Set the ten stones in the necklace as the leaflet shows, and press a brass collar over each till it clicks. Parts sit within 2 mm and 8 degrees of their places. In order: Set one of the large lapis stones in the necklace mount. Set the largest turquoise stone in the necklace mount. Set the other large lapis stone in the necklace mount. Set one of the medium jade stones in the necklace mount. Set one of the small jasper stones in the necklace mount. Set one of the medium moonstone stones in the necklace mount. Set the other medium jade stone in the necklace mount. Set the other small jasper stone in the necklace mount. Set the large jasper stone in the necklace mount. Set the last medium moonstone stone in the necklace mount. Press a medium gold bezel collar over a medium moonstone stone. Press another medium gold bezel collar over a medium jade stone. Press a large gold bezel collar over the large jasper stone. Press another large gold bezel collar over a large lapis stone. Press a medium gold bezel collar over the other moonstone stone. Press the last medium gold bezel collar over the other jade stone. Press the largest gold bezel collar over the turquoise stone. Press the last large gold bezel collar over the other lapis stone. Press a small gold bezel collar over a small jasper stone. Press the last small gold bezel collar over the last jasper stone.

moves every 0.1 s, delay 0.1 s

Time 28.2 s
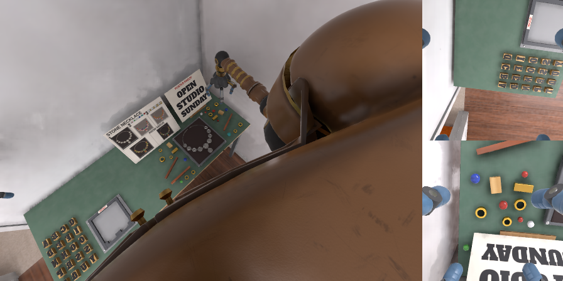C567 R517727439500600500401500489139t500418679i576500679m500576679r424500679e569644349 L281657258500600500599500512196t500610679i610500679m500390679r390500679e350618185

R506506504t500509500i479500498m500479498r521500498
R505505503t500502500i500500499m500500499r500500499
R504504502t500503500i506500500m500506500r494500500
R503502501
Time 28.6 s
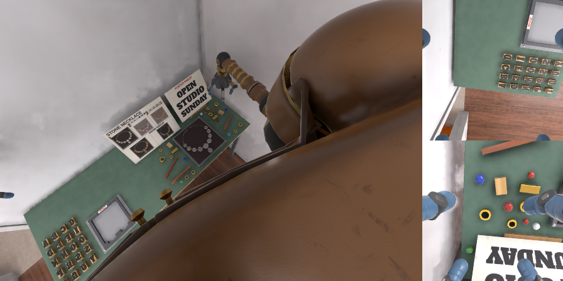C567 R519730441500600500401500489119t500426679i564500678m500564678r436500678e569643350 L281657258500600500599500512196t500610679i610500679m500390679r390500679e350618185

R502501501
hold
hold
hold
L504505503500504500500t500495500i495500500m500505500r505500500e497495500
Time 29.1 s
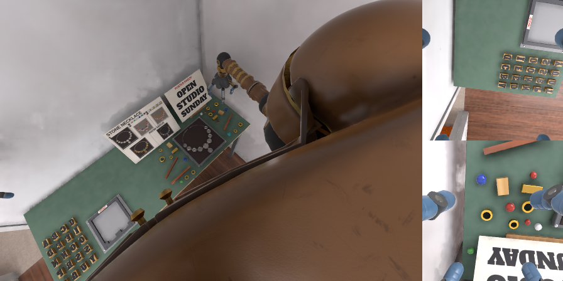C567 R520731442500600500401500489130t500425679i575500679m500575679r425500679e568643351 L281657258500600500599500512196t500610679i610500679m500390679r390500679e350618185

L506512508501509500500t500492503i488500504m500512504r512500504e496492497
L508517510501513500500t500499500i499500500m500501500r501500500e496491496
L510519510501516499500t500496501i493500502m500507502r507500502e496492497
L511519509501517499500t500484503i475500504m500525504r525500504e498497500
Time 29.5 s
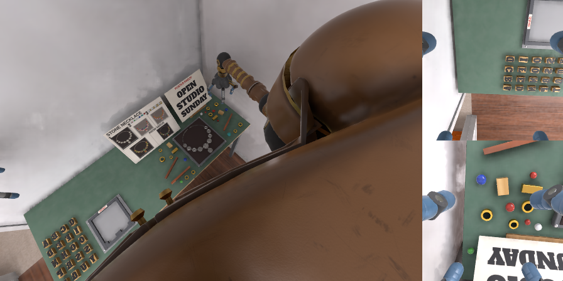C567 R520731442500600500401500489130t500425679i575500679m500575679r425500679e568643351 L283661260500600501600500503187t500604680i603500681m500397681r397500681e349615183

L510518509502517499500t500500499i502500499m500498499r498500499e500502503
L510516509502517499500t500492501i488500501m500512501r512500501
L510515507501517500500t500510497i515500496m500485496r485500496
L510514507501517500500t500507498
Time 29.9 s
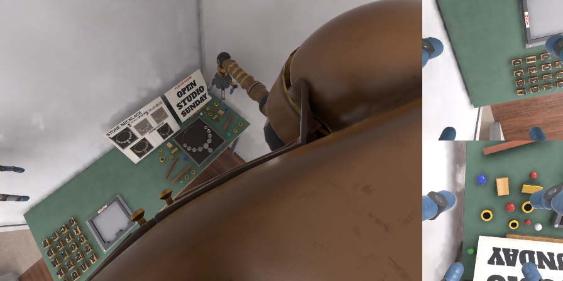C567 R520731442500600500401500489130t500425679i575500679m500575679r425500679e568643351 L287671265502600502596498473173t500598681i594500682m500406682r406500682e350615182

L509514507502516500500
L509514506502516500500i505500498m500495498r495500498
L509513505502517500500
L509512506502517500500e499499503
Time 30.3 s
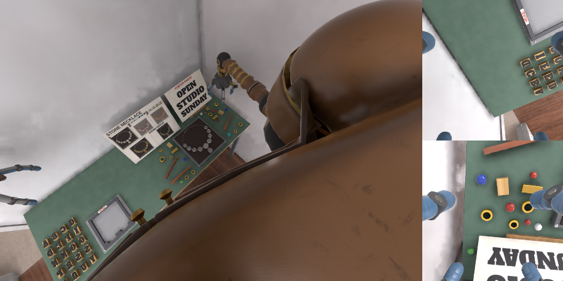C567 R520731442500600500401500489130t500425679i575500679m500575679r425500679e568643351 L291678269503600503586499449189t500605679i604500679m500396679r396500679e351618182

L508512506501517500500
L508512505501517500500
L508512505502516500500
L508512505502516500500
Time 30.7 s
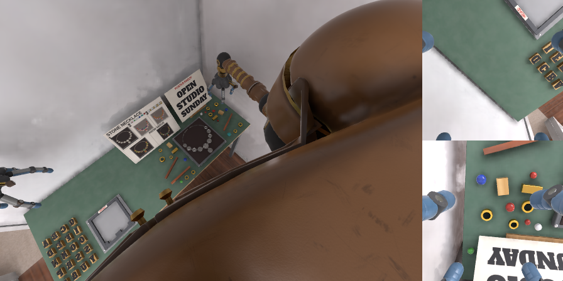C567 R520731442500600500401500489130t500425679i575500679m500575679r425500679e568643351 L295684272504600504569500427190t500605679i605500679m500395679r395500679e351619183

L508511505502517500500
L508511505502517500500
L508512505502517500500
L508512505502517500500
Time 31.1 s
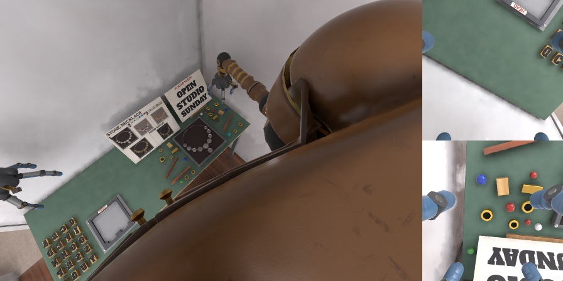C567 R520731442500600500401500489130t500425679i575500679m500575679r425500679e568643351 L298689274505600505547502412190t500605679i605500679m500395679r395500679e352620183

L507511505502516500500
L507511505502516501500
L507511505502517501500
L507510504502517501500
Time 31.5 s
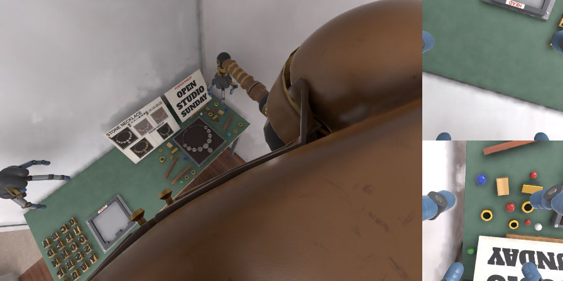C567 R520731442500600500401500489130t500425679i575500679m500575679r425500679e568643351 L301695277507600507522505403190t500605679i605500679m500395679r395500679e353621184

L507510504502516500500
L507511505502516500500
L507511505502516501500
L507511505502517501500
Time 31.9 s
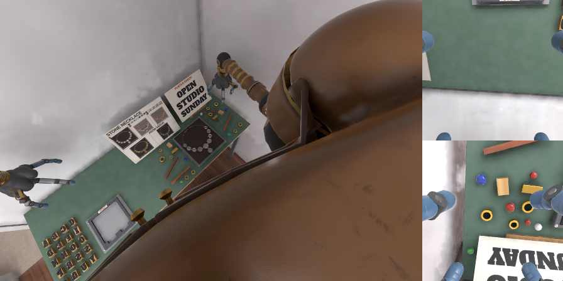C567 R520731442500600500401500489130t500425679i575500679m500575679r425500679e568643351 L303700280508599507496508400190t500605679i605500679m500395679r395500679e353622185

L507511505503517501500
L507511506503516501500
L507511506502516501500
L507511506502517501500
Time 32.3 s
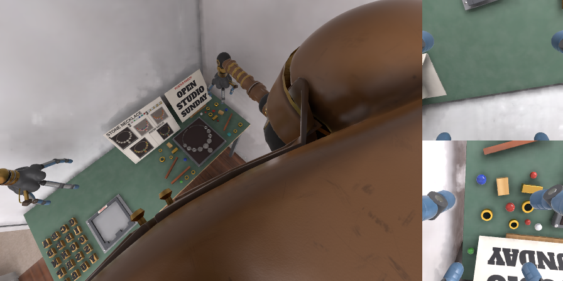C567 R520731442500600500401500489130t500425679i575500679m500575679r425500679e568643350 L306706282509599509470511405190t500605679i605500679m500395679r395500679e353624187

L507511505503517501500
L506511505503516501500
L506511506503516501500e497499509
L506512507503517501500
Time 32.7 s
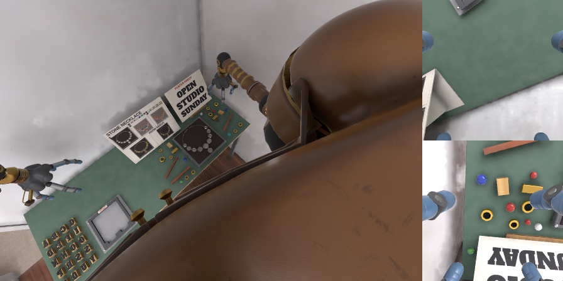C567 R520731442500600500401500489130t500425679i575500679m500575679r425500679e568643350 L308711285510599510448514416190t500605679i605500679m500395679r395500679e354625189

L506512507502517501500
L505512508503516501500
L504512508503516502500
L505512508503516502500
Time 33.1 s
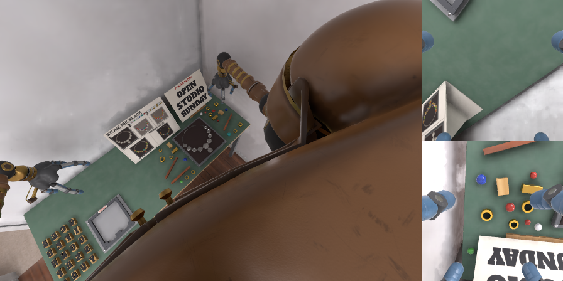C567 R520731442500600500401500489130t500425679i575500679m500575679r425500679e568643350 L311717289512599511425516435190t500605679i605500679m500395679r395500679e353625192

L504512509503516502500
L502513510503516502500
L502513512503517501500
L502513512503517501500e497498521
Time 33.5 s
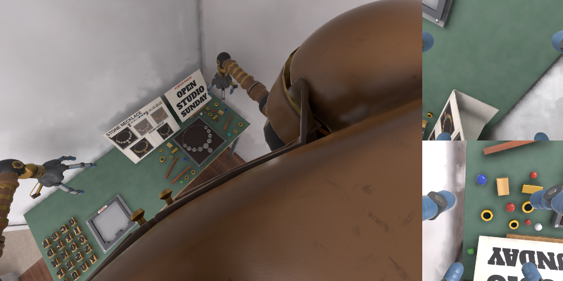C567 R520731442500600500401500489130t500425679i575500679m500575679r425500679e568643350 L312723294513598512411517458190t500605679i605500679m500395679r395500679e353626197

L501513513503516502500e498498521
L500513513503516502500e500500523
L500514514504516502500e502502525
L499516517504516502500e503501530
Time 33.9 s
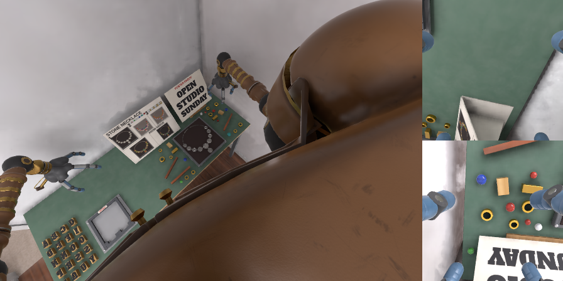C567 R520731442500600500401500489130t500425679i575500679m500575679r425500679e569643350 L312730300515598512403517484190t500605679i605500679m500395679r395500679e353625206

L498516518503515502500
L498513515503512502500
L498509510502508502500
L499504505501504502500
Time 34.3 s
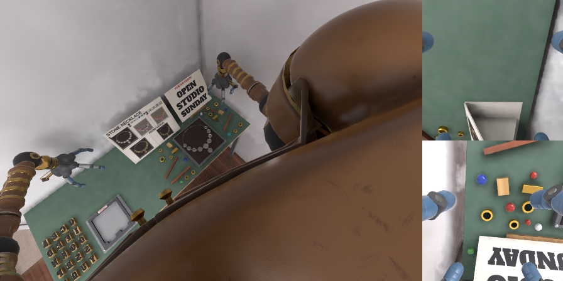C567 R520731442500600500401500489130t500425679i575500679m500575679r425500679e568643350 L311737308516598514401515507190t500605679i605500679m500395679r395500679e354626218

hold
hold
hold
hold
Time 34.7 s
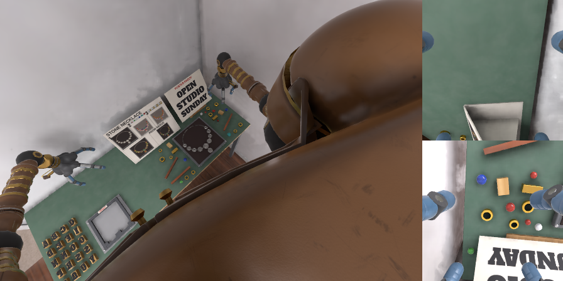C567 R520731442500600500401500489130t500425679i575500679m500575679r425500679e569643350 L311738309515598514402513511190t500605679i605500679m500395679r395500679e355626220

L500500499
L500500498
L500499498
hold
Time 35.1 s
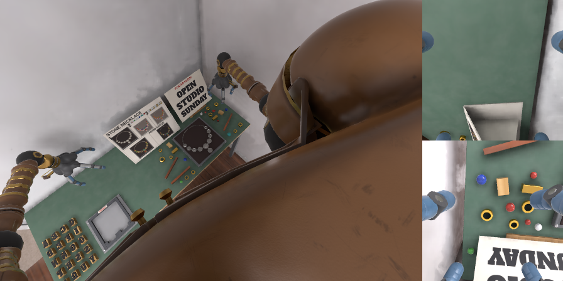C567 R520731442500600500401500489130t500425679i575500679m500575679r425500679e568643350 L311739309515598514402513511190t500605679i605500679m500395679r395500679e355626220

hold
hold
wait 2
Re498499505 Le499501505
hold
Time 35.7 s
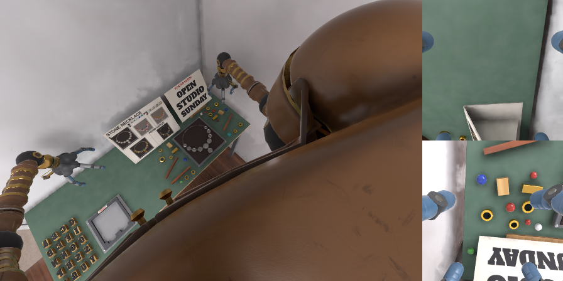C567 R520731442500600500401500489130t500425679i575500679m500575679r425500679e568643350 L311738309515598514401513511190t500605679i605500679m500395679r395500679e355626220

R501498499e499503504 L501498498e498504502
Re499505504 Le498505501
Re499507504 Le497506501
R501498499e500507504 Le497506502
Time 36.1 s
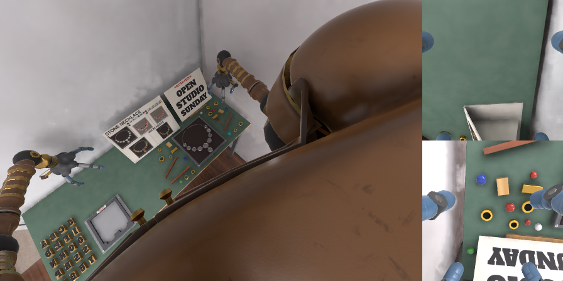C567 R520728442500600500401500489130t500425679i575500679m500575679r425500679e570642350 L311736309515598514401513511190t500605679i605500679m500395679r395500679e354625218

Re500508505 L501499499e497508502
Re500508505 Le497508501
Re500509505 Le496509500
Re500511505 Le496509500
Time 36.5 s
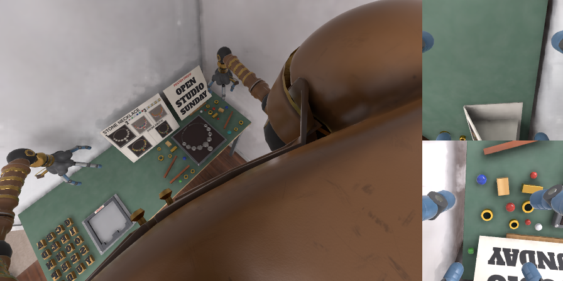C567 R520722442500600500401500490130t500425679i575500679m500575679r425500679e571641350 L311730309515598514401513511190t500605679i605500679m500395679r395500679e352623216

Re500512505 Le496510500
Re501512506 Le496511499
Re501513506 Le495511499
Re501513506 Le495511500
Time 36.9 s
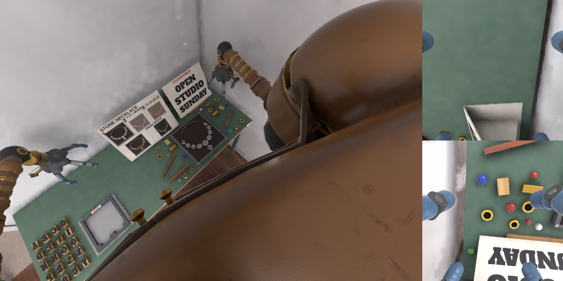C567 R520714442500600500401500489130t500425679i575500679m500575679r425500679e573639351 L311722309514598514401513511190t500605679i605500679m500395679r395500679e350620212

Re500513506 Le496512500
Re500513506 Le496512500
Re500513507 L501499499e495512500
Re500513507 Le495512500
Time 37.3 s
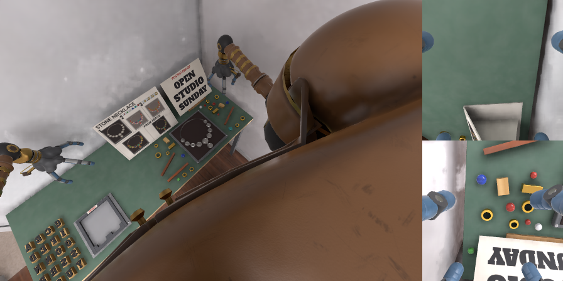C567 R520706442500600500401500490130t500425679i575500679m500575679r425500679e575638352 L311713309514598514401513511190t500605679i605500679m500395679r395500679e348617209

Re500513507 Le495512501
Re500513507 Le496512501
Re500512507 Le496512501
Re500512508 Le496511502
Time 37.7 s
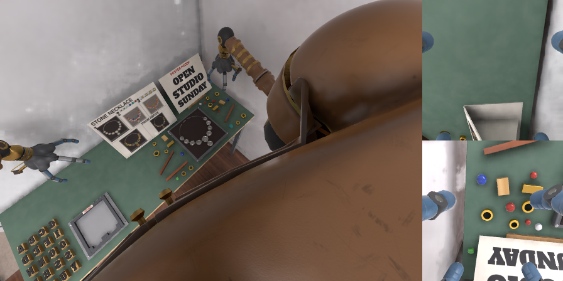C567 R520698442500600500401500490130t500425679i575500679m500575679r425500679e576637354 L311705309515598514401513511190t500605679i605500679m500395679r395500679e346614207

Re500512508 Le495511502
Re499513508 Le496512502
Re499512508 Le496512502
Re499512508 Le496511502
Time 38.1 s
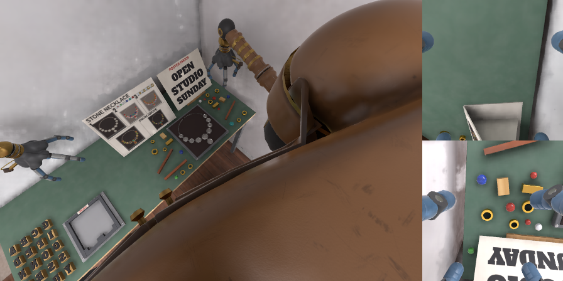C567 R520688442500600500401500489130t500425679i575500679m500575679r425500679e577633355 L311695309515598514401513511190t500605679i605500679m500395679r395500679e344609205

Re499512508 L500499499e496511502
Re499512508 Le496511502
Re499512508 Le496511502
Re499511508 Le496511503
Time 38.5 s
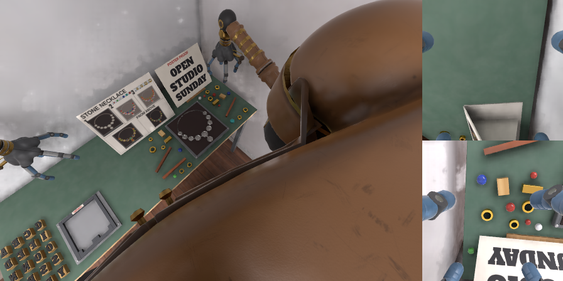C567 R520679442500600500401500490130t500425679i575500679m500575679r425500679e578630358 L310686309514598514401513511190t500605679i605500679m500395679r395500679e342605203

Re499511508 Le497511503
Re498511508 L501500499e496511503
Re498511508 Le496511503
Re498510508 Le496511503
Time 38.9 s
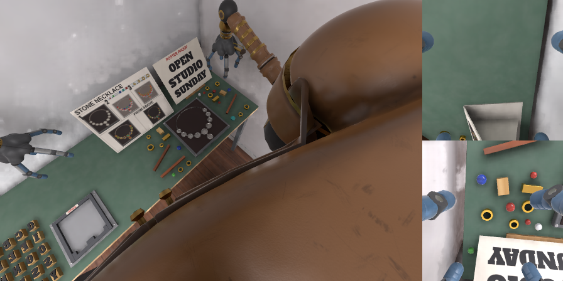C567 R520671442500600500401500490130t500425679i575500679m500575679r425500679e579628360 L311678309515598514401513511190t500605679i605500679m500395679r395500679e341602202

Re498510508 Le497511503
Re498509508 Le497510503
Re498508507 Le497508504
Re498506506 Le498507504
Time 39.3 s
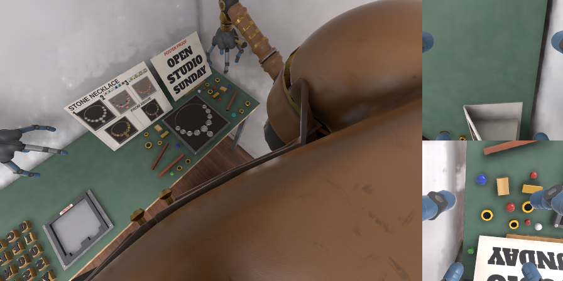C567 R520661442500600500401500489130t500425679i575500679m500575679r425500679e580624363 L311669309515598514401513511190t500605679i605500679m500395679r395500679e339598202

Re498505505 Le498506504
R500500499e497504505 Le498505504
Re497504504 L501500499e499505504
Le499504504
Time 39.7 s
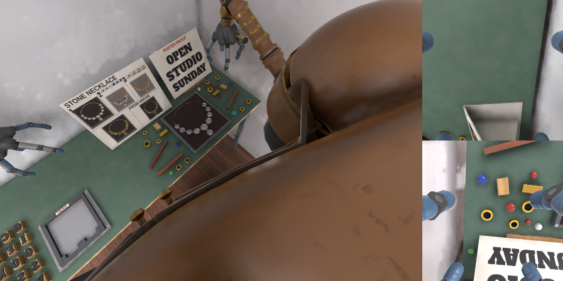C567 R520656442500600500401500490130t500425679i575500679m500575679r425500679e580622364 L310664309515598514401513511190t500605679i605500679m500395679r395500679e338595201

hold
R501500499e498501503 Le499503504
hold
hold
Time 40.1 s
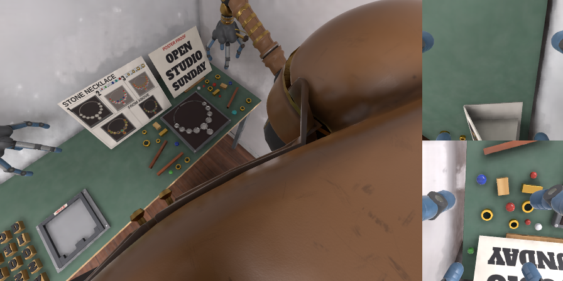C567 R520654442500600500401500489130t500425679i575500679m500575679r425500679e580621365 L311662309515598514401513511190t500605679i605500679m500395679r395500679e338594201

hold
hold
R493497500500503501500t500503500i498500500m500498500r502500500e497492507
R484494503500507501500t500508500i492500500m500492500r508500500e496483513
